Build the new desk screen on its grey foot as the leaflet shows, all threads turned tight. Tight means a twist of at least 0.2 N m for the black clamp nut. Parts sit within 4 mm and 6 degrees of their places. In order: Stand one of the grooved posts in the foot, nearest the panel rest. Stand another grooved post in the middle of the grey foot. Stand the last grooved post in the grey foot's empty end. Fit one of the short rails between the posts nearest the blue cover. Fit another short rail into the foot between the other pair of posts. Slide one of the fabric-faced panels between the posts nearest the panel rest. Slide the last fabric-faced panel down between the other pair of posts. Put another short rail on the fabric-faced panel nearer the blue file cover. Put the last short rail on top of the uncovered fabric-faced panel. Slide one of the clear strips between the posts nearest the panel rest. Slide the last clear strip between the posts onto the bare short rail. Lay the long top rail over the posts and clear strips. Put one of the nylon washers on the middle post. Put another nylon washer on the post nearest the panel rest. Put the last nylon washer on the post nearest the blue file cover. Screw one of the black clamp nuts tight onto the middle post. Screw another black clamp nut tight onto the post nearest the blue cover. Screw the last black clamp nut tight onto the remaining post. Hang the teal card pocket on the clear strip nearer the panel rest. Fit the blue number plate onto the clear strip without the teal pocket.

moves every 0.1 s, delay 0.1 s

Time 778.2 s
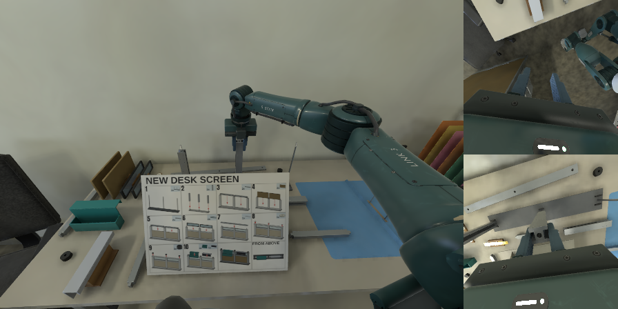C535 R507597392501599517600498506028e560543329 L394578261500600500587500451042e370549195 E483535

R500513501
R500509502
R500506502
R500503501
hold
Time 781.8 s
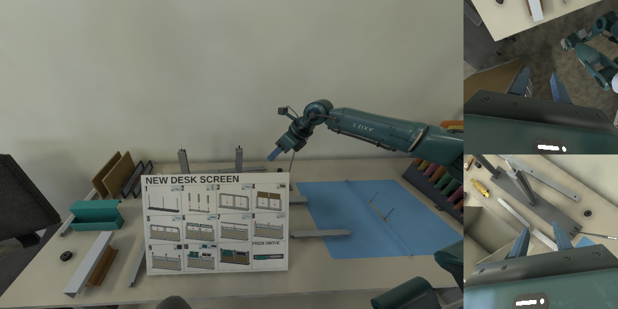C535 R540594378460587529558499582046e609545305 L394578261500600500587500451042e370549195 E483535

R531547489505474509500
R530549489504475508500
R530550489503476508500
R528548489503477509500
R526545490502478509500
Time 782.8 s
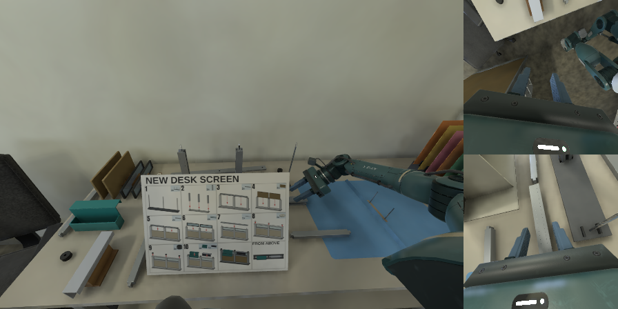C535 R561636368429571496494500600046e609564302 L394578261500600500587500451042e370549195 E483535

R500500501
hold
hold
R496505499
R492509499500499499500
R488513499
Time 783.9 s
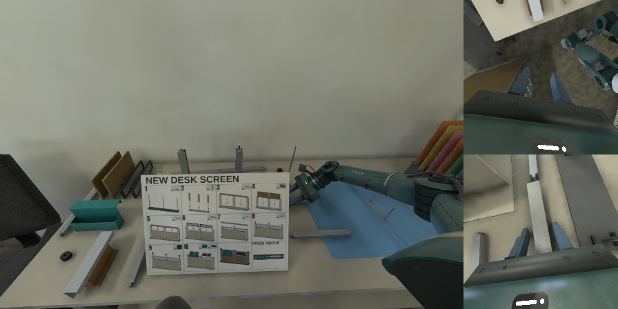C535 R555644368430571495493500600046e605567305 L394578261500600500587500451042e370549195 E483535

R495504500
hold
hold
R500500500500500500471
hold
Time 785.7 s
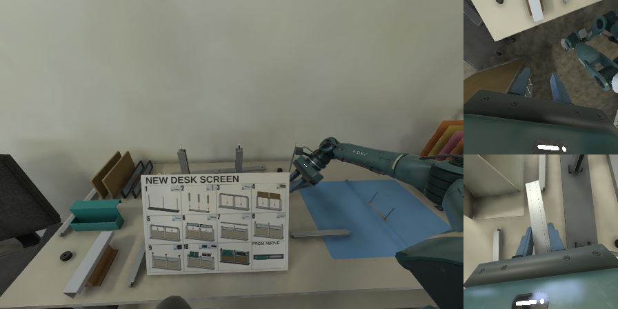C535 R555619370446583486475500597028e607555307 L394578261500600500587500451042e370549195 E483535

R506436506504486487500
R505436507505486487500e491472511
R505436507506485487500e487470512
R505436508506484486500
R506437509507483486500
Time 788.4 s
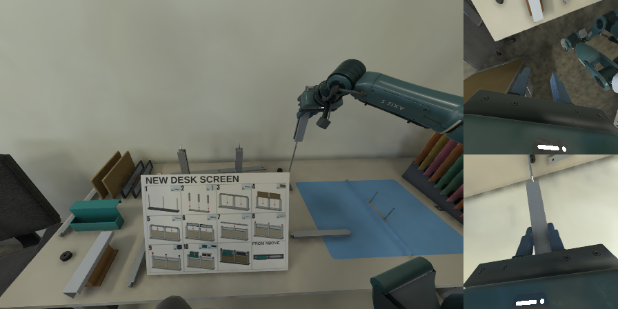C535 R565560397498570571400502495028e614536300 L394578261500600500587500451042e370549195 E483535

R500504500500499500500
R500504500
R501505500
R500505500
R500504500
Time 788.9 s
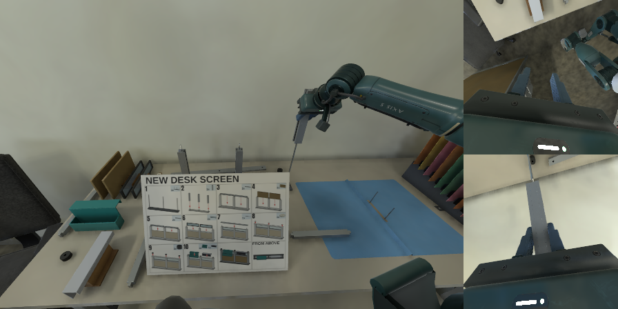C535 R565562397498570571400502495028e614537300 L394578261500600500587500451042e370549195 E483535

R500504499
R500503499
hold
hold
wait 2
R500508500
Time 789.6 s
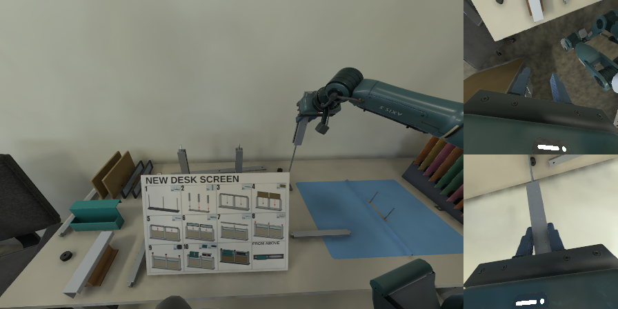C535 R565564397498570571400502495028e614537299 L394578261500600500587500451042e370549195 E483535

R500518500
R500529500
R499534500
R500538499
R500539499
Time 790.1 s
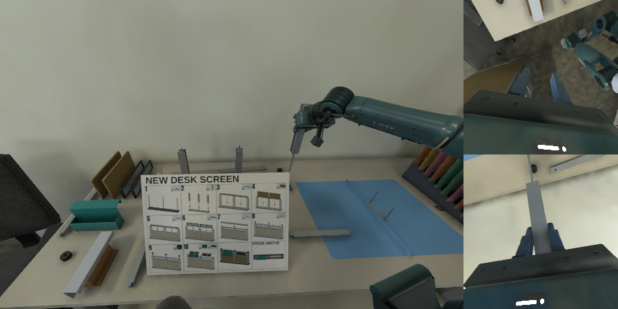C535 R564576397497570571400502494028e615540299 L394578261500600500587500451042e370549195 E483535

R500538499
R500537500e497506502
R500537500e497505503
R500537500e497506503
R500538499
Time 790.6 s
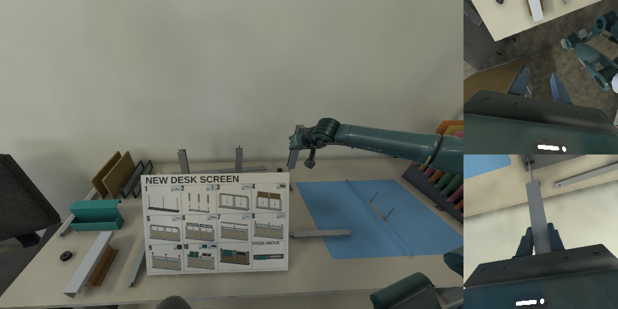C535 R564596397497570571400502494028e614544300 L394578261500600500587500451042e370549195 E483535

R500538499
R500535499
R500531500
R500522500
R501515499
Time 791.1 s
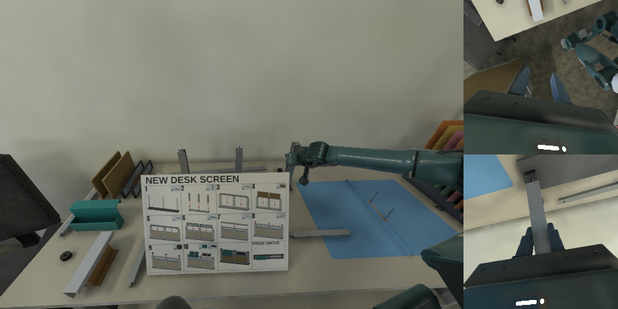C535 R564616397497570571400502494028e611550303 L394578261500600500587500451042e370549195 E483535

R500509499
R499507500
R500504500
hold
hold
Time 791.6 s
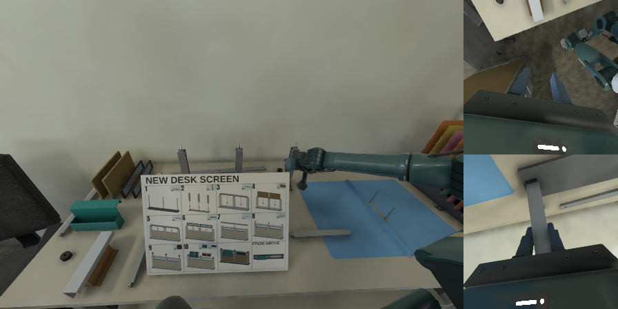C535 R564619397497570571400502494028e611551303 L394578261500600500587500451042e370549195 E483535

hold
R500500500500500500514
hold
hold
hold
hold
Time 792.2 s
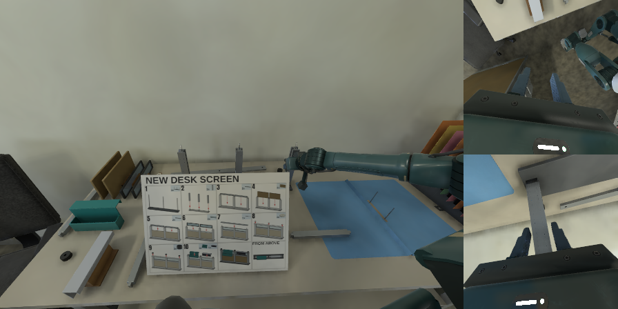C535 R564619397497570571400502494042e611551304 L394578261500600500587500451042e370549195 E483535

hold
hold
hold
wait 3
R500493494500500500496
R500487486500501500500
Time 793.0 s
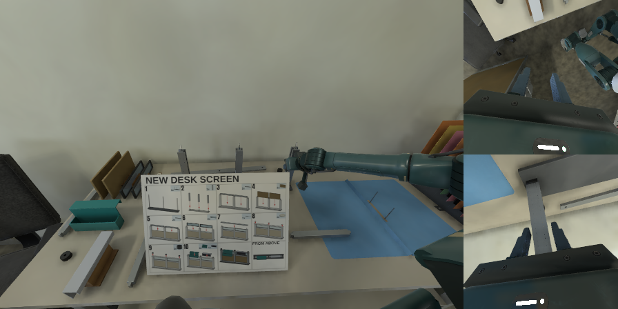C535 R564619397497570571400502494041e611551303 L394578261500600500587500451042e370549195 E483535

R502482476499504500500
R504482467496509500500
R506482455492516501500
R508483444488522501500
R509483436486527502500
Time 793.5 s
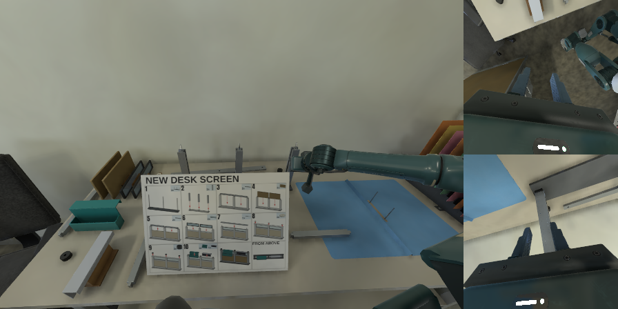C535 R567609376510577563401501515038e618547295 L394578261500600500587500451042e370549195 E483535

R509484434486529504500
R510489436486530506500
R512495440486531507500
R513504448486532509500
R513513456487532510500
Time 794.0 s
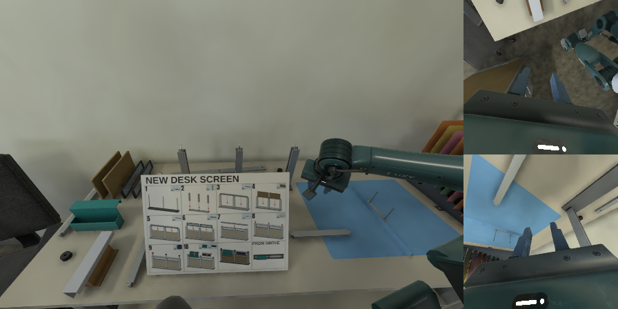C535 R572604348526589537419500559038e622546289 L394578261500600500587500451042e370549195 E483535

R514523468489532512500
R515532477490532513500
R516540486492532514500
R516544491493532514500
R516544495496530514500
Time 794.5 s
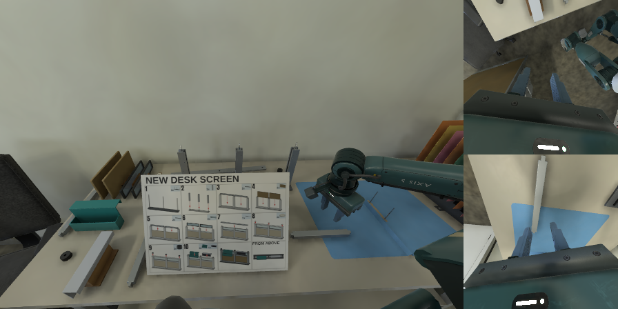C535 R580620335516598507463499593038e625546282 L394578261500600500587500451042e370549195 E483535

R514540497498525512500
R509531498499516508500
R504523500500507504500
R500512501
R500504500500500500500
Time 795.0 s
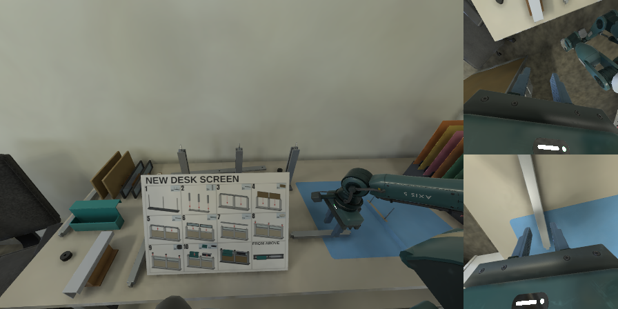C535 R585637333502600500494500600038e626547280 L394578261500600500587500451042e370549195 E483535

hold
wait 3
R500507500
R500513501
R500516501
R500515500
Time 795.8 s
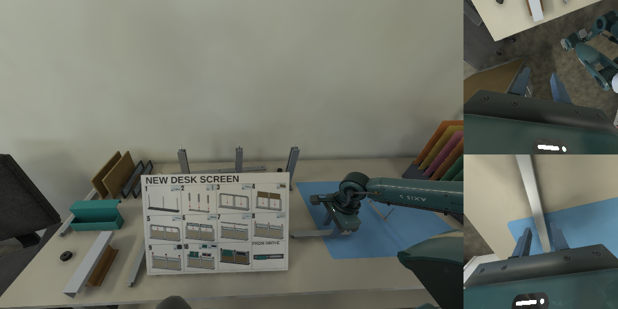C535 R585641334502600500494500600038e625548281 L394578261500600500587500451042e370549195 E483535

R500514499
R500511500
R500507500
hold
R500500500
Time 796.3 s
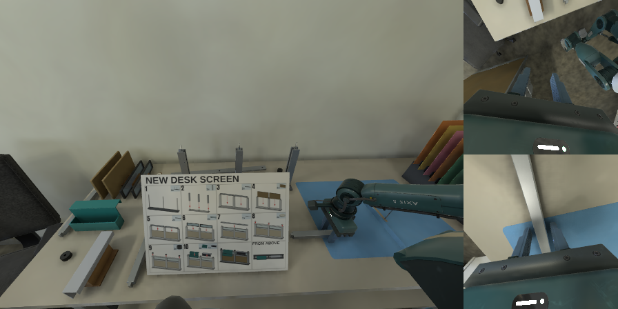C535 R584647333502600500494500600038e624550284 L394578261500600500587500451042e370549195 E483535

R500500500500500500472
hold
hold
hold
hold
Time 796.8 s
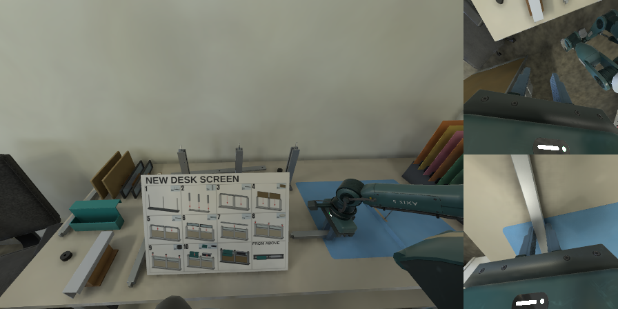C535 R584647333502600500494500600019e624550284 L394578261500600500587500451042e370549195 E483535

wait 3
R500490500
R500478500
R500462501
R498450502
R494441508
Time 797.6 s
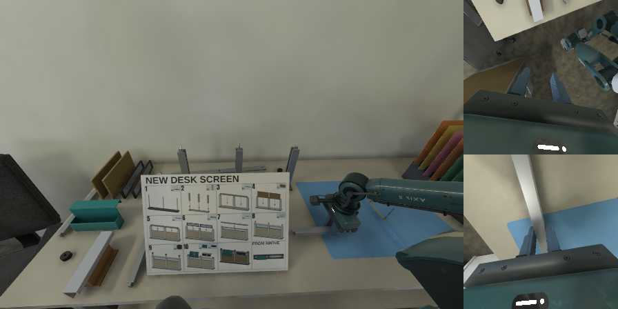C535 R585638334502600500494500600019e626548280 L394578261500600500587500451042e370549195 E483535

R489440515500500501500
R482442526
R476448534499500501500
R472457541499500501500
R468462546500500502500e475498547
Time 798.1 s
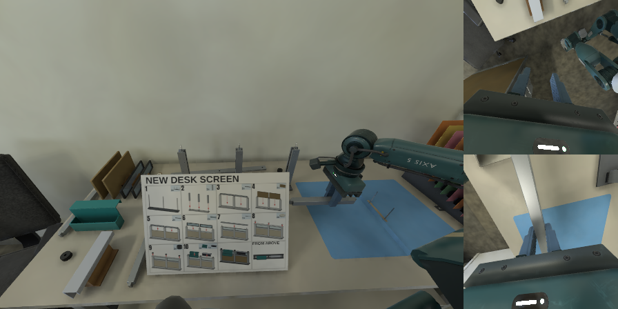C535 R578609343501600500494500600019e624546284 L394578261500600500587500451042e370549195 E483535

R467467548e470495546
R466467550501500501500e464493547
R466468549501500501500e460491543
R467468549501500502500e456489541
R466467549e450486539
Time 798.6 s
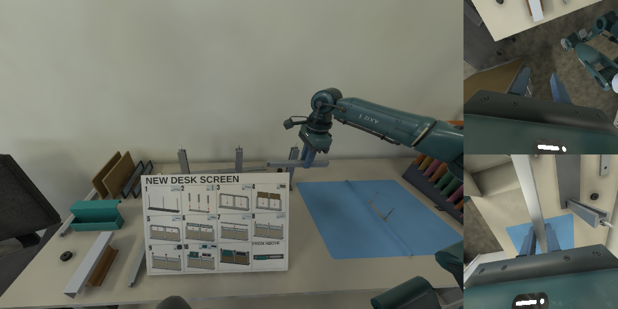C535 R561590368498600500495500600019e608543307 L394578261500600500587500451042e370549195 E483535

R467471548500500502500
R468483547
R471499543501501501500
R482517528
R493528513
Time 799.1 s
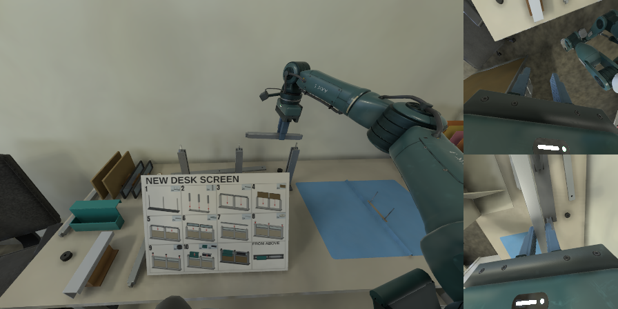C535 R544579391496600499495501600019e579538324 L394578261500600500587500451042e370549195 E483535

R501528503
R502521500
R501512500
hold
hold
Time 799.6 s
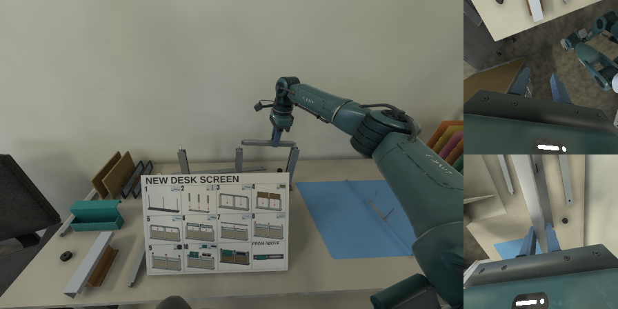C535 R542590394496600500495500600019e576542326 L394578261500600500587500451042e370549195 E483535

hold
R500501500500500501500
R499503500
R499504499500499501500
R499505499
R500505499
